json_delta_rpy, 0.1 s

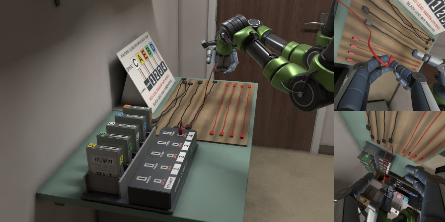R 490 -297 232, 25 71 -66, -84 -18 -52, 69, tips 0 -43 145, 12 42 147, -12 42 146. L 483 -234 247, 19 -33 -92, 32 -87 38, 0, tips 0 9 145, 12 -9 147, -12 -4 145. Base. Camera 315 1092 690, 24 -87 -43, -96 -26 -2

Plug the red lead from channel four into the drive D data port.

{"right": {"position": {"x": -1.0, "y": 2.9, "z": 3.8}, "rotation": {"roll": -1.7, "pitch": -0.4, "yaw": 1.3}, "grip": 0.40, "thumb": {"thumb_x": 0.0, "thumb_y": 6.1, "thumb_z": 0.0}, "index": {"index_x": 0.0, "index_y": -6.1, "index_z": 0.0}, "middle": {"middle_x": 0.0, "middle_y": -6.1, "middle_z": 0.0}}, "left": {"position": {"x": 11.7, "y": 14.2, "z": 1.9}, "rotation": {"roll": 2.6, "pitch": 0.0, "yaw": 0.7}, "thumb": {"thumb_x": 0.0, "thumb_y": -8.1, "thumb_z": -5.1}, "index": {"index_x": 0.0, "index_y": 6.5, "index_z": -4.0}, "middle": {"middle_x": 0.0, "middle_y": 6.3, "middle_z": -3.4}}}
